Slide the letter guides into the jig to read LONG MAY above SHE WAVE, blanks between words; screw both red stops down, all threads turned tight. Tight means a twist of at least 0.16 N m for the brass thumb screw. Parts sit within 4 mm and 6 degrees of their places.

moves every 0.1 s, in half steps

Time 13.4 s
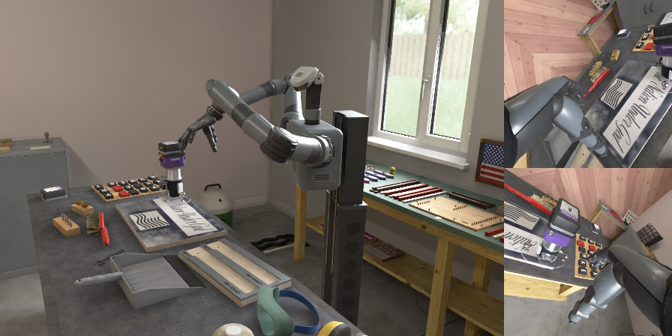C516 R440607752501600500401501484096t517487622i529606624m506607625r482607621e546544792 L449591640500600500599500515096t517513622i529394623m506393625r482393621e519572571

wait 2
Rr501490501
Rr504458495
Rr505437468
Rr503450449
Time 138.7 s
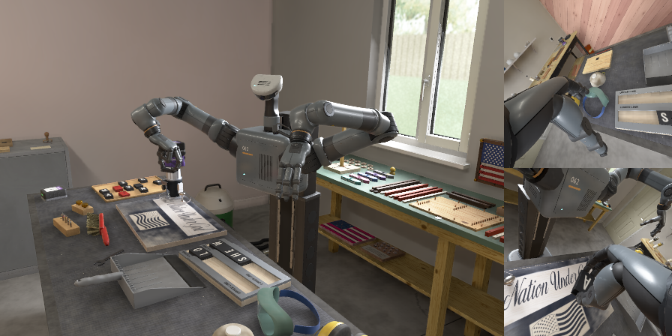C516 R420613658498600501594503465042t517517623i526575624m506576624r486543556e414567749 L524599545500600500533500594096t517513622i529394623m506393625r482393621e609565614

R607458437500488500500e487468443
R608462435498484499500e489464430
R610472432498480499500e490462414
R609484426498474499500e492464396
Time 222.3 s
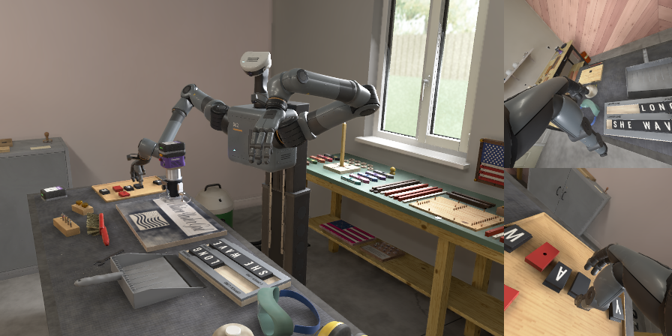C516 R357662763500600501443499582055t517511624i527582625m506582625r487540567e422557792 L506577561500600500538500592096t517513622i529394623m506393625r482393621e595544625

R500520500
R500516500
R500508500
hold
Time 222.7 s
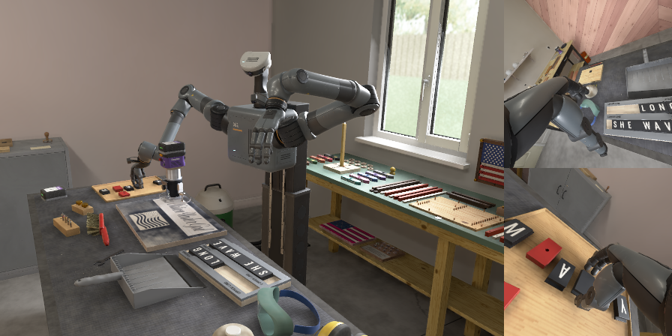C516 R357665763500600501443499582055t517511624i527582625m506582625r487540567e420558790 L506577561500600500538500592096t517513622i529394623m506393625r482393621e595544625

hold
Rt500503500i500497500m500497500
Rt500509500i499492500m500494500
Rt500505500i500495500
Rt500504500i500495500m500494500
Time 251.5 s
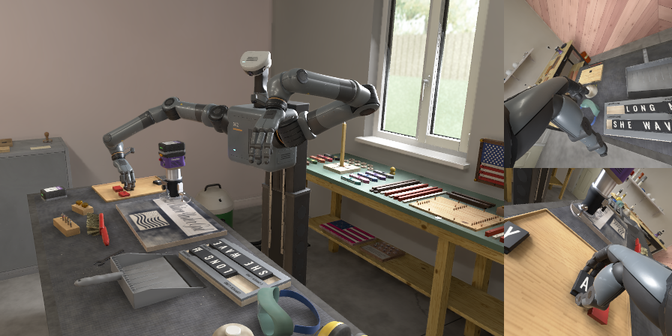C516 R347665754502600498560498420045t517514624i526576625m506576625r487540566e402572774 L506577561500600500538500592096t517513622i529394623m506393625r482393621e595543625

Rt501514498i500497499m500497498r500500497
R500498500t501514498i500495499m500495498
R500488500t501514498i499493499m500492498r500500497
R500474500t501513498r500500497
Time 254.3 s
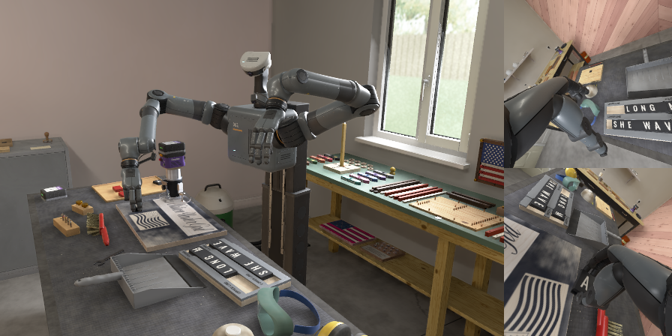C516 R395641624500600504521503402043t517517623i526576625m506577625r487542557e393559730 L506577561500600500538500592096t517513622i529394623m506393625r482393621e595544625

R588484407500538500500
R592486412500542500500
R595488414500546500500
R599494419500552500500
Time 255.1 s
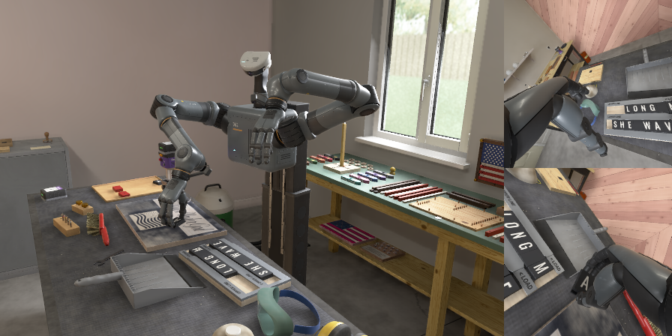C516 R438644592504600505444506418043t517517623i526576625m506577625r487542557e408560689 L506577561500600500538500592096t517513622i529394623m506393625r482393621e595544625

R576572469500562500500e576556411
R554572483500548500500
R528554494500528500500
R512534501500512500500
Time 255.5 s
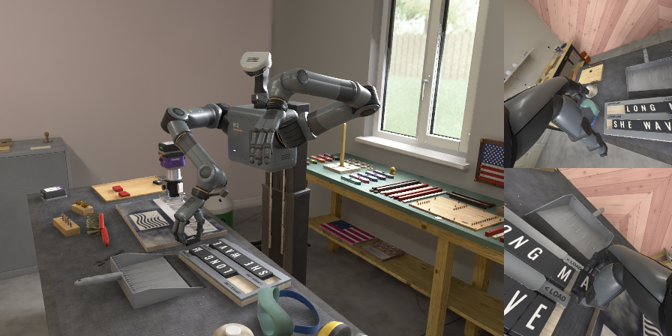C516 R448657588505600504422507438043t517517623i526576625m506577625r487542557e421571675 L506577561500600500538500593096t517513622i529394623m506393625r482393621e595544625

R502516501
hold
hold
hold
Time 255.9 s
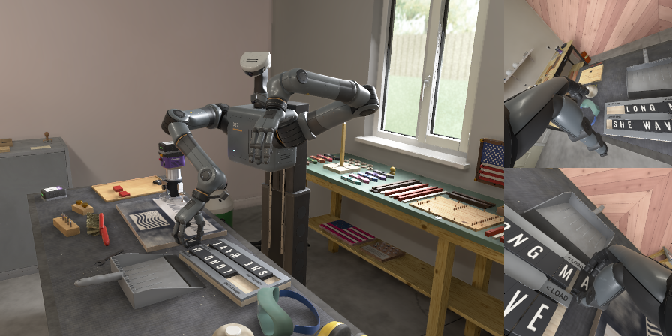C516 R448659588505600504421507438043t517517623i526576625m506577625r487542557e422572674 L506577561500600500538500592096t517513622i529394623m506393625r482393621e595544624

hold
hold
R504506498
R506512494
R506512494
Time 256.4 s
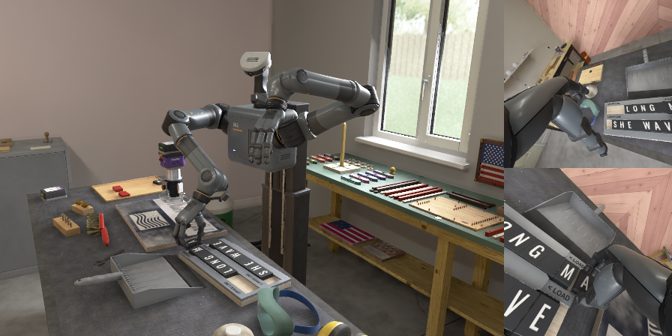C516 R449660588505600504422507438043t517517623i526576625m506577625r487542557e423573674 L506577561500600500538500592096t517513622i529394623m506393625r482393621e595544624

R503508495
R499504494
R496500492499500502500
R500500493494500508500
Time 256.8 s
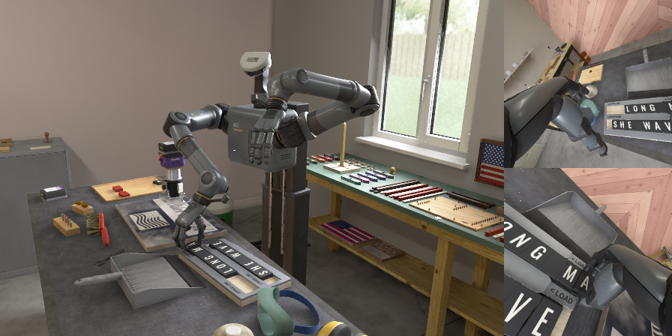C516 R449661586505600504421506438043t517517623i526576625m506577624r487542557e424575673 L506577561500600500538500592096t517513622i529394623m506393625r482393621e595544624

R509504494489500512500
R514502490492500509500
R516502487
R517500482
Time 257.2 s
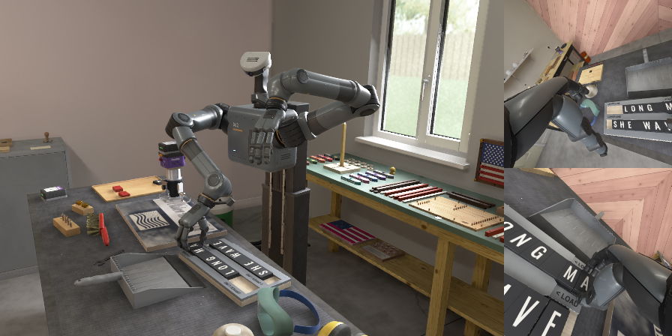C516 R451661584499600499421498438043t517517623i526576625m506576624r487542557e427576671 L506577561500600500538500592096t517513622i529394623m506393625r482393621e595544624

R515500481
R515500481e525500488
R514500483e522502488 Le500498500
R509500489
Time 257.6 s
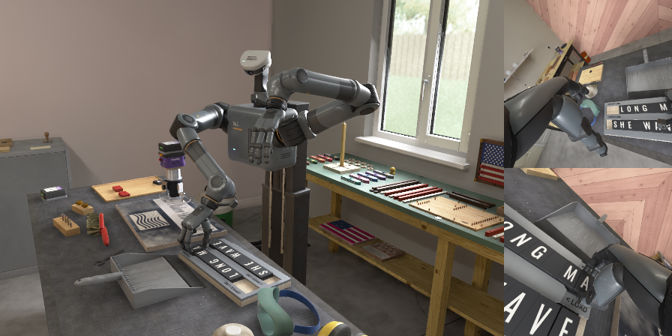C516 R454661580499600499421498438043t517517623i526576625m506576624r487542557e432577669 L506577561500600500538500592096t517513622i529394623m506393625r482393621e595543625

R505502496
R501500498
hold
hold
Rt500507499i500497499m500496499
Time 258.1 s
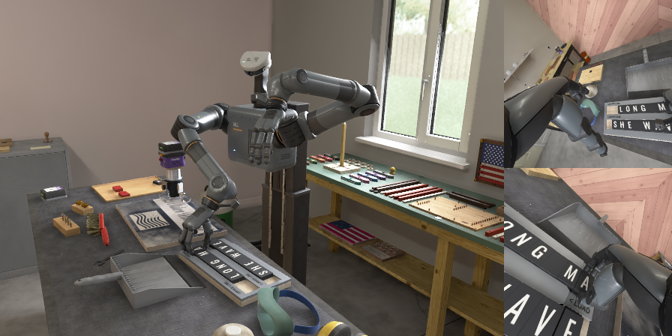C516 R455662579499600499421498438043t516517623i526576625m506576625r487542557e432577668 L506577561500600500538500592096t517513622i529394623m506393625r482393621e595544625

Rt499500500i500499500m500499500
Rt500499500i500501500m500501500
Rt500498500i500502500m500502500
Rt500498500i500502500m500503500
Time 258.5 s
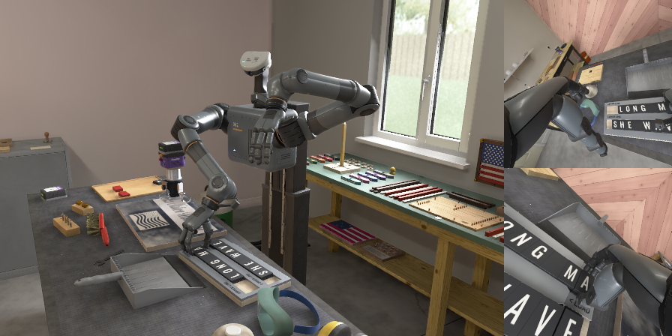C516 R455662579499600499421499438047t516515623i526578625m506578625r487542557e432577668 L506577561500600500538500592096t517513622i529394623m506393625r482393621e595544625

Rt500497500i500503500m500503500
Rt500496500i500503500m500503500
Rt501496500
Rt501497500
Rt500498500i500501500m500501500
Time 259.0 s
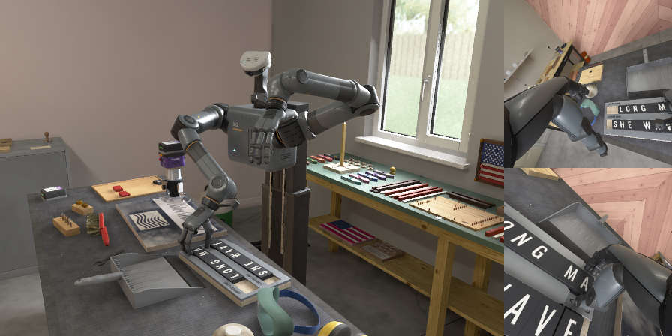C516 R455662579499600499421498438054t517510623i527581625m506581625r487542557e432577668 L506577561500600500538500592096t517513622i529394623m506393625r482393621e595544625

R500496500
R500486500t500501500
R499462502i500501500r500499503
R497428505500498500500r500499505
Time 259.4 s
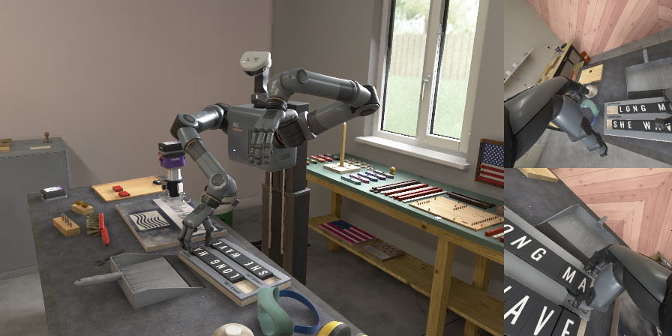C516 R455658579499600499421498438055t516510623i527581625m506582625r487542558e431575669 L506577561500600500538500592096t517513622i529394623m506393625r482393621e595544625

R487402513500490500500r500498506e464436522
R470392528500478500500r500499506e445420540
R452400547502468501500
R436410563502458501500r500500503
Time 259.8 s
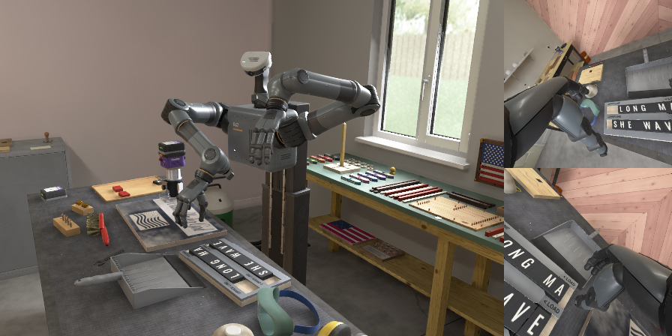C516 R449637585498600498431498427055t516511623i527582625m506582625r487540565e420560678 L507578561500600500538500592096t517513622i529394623m506393625r482393621e595544625

R424424574501452498500
R420436584501450498500e414456630
R417448592501452498500e430462638
R415458595503454499500e446470642
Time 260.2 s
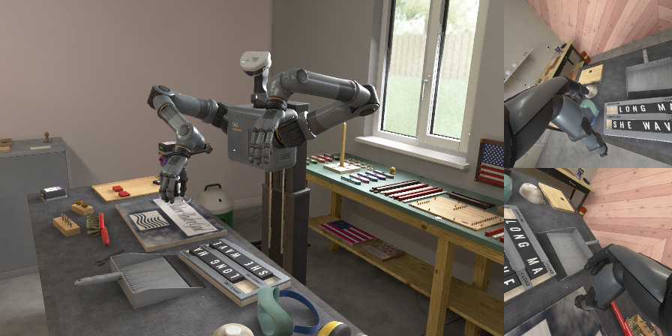C516 R433622602499600498461498408055t516511623i527582625m506582625r487540566e401550704 L506577561500600500538500592096t517513622i529394623m506393625r482393621e595544625

R416470598503458499500e462480640
R415478599501460498500e477486639
R415486602501462498500e491492633
R415494602502466501500e503494625
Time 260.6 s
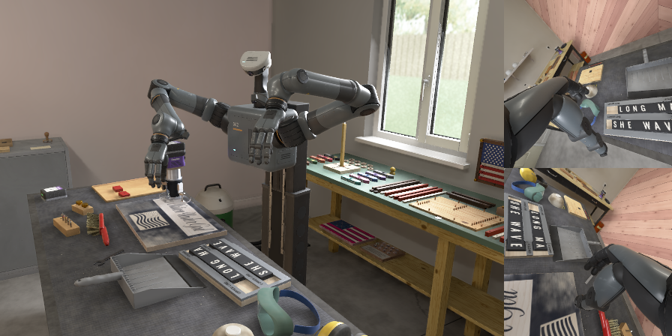C516 R415617622500600498489498401055t517511623i527582625m506582625r487540566e396547734 L506577561500600500538500592096t517513622i529394623m506393625r482393621e595543625

R416498605502468501500
R420502605503472499500
R422506607501474498500
R422510609503474499500
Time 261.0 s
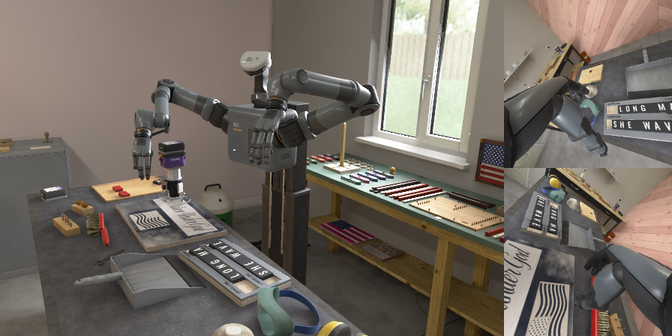C516 R398616645500600497511497401055t517511623i527582625m506582625r487540566e399549757 L506577561500600500538500592096t517513622i529394623m506393625r482393621e595544625

R426512612503476499500
R429514614503478499500
R434516614501478498500
R437518617501478498500
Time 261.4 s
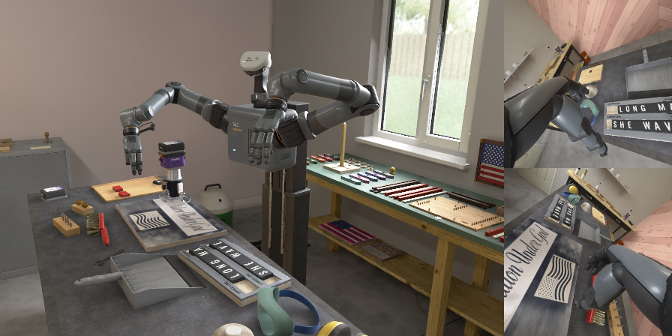C516 R383619668500600497527497404055t516511623i527582625m506582625r487540566e406553773 L506577561500600500538500592096t517513622i529394623m506393625r482393621e595544625

R442518620503480499500
R449520624503482499500
R456522627503482499500
R464522627501482498500
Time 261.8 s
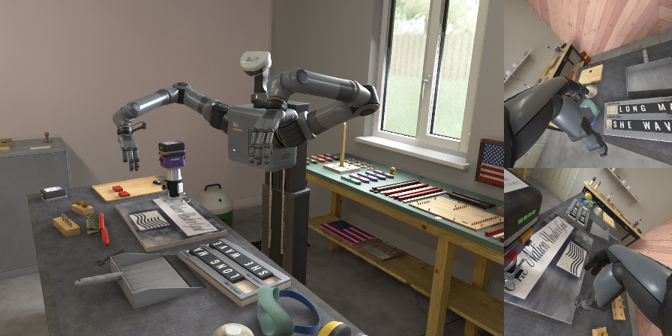C516 R373622690500600497539497408055t517511623i527582625m506582625r487540566e413554782 L506577561500600500538500592096t517513622i529394623m506393625r482393621e595544625

R472524628501484498500
R480526631503484499500
R489528632503484499500e532504528
R496530629503484499500e532510528
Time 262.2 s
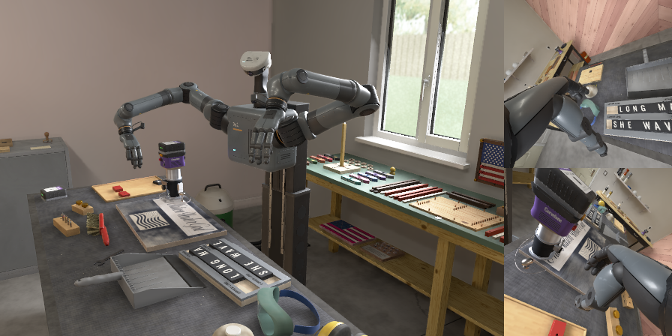C516 R368627718501600498550498414055t517511623i527582625m506582625r487540566e420554789 L506577561500600500538500592096t517513622i529394623m506393625r482393621e595544625

R503532629503484499500
R512532630501482498500
R519538630501482498500
R523546628503484499500
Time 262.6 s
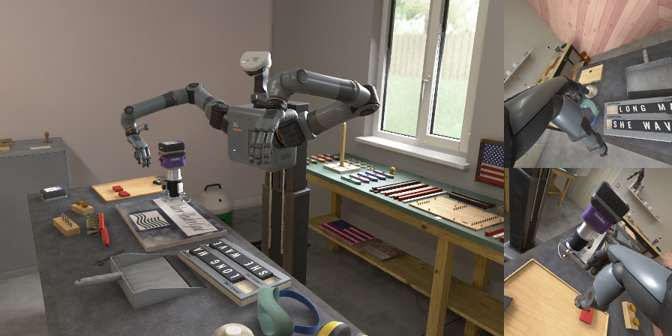C516 R370634748501600497562497422055t517511623i527582625m506582625r487540566e427555794 L506577561500600500538500592096t517513622i529394623m506393625r482393621e595544625

R527558621503484499500
R532572615503484499500
R531580598503488499500
R524578572503490499500
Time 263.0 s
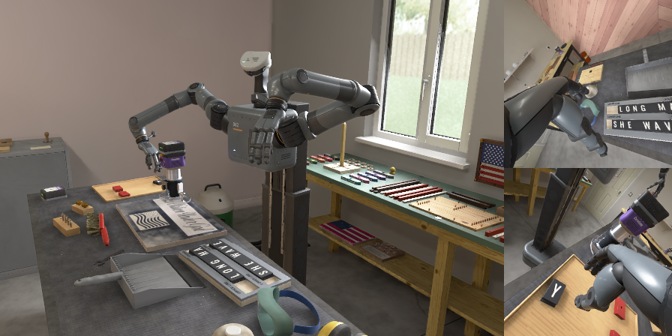C516 R376649772502600498570498429055t516511623i527582625m506582625r487540566e429556795 L506577561500600500538500592096t517513622i529394623m506393625r482393621e595544624

R517564547
R508542524500496500500
R503522509
R502508501
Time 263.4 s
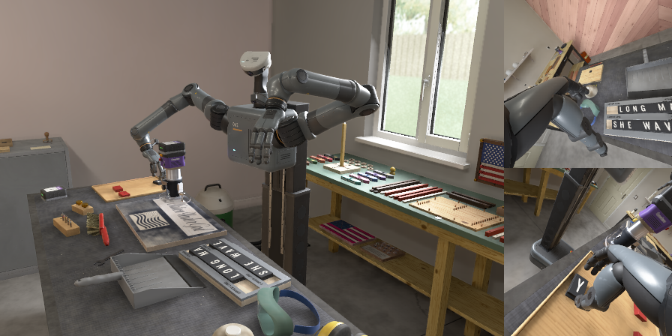C516 R378659779502600498572497431055t517511623i527582625m506582625r487540566e424556793 L506577561500600500538500592096t517513622i529394623m506393625r482393621e595544625

hold
R500500500
hold
R500500500
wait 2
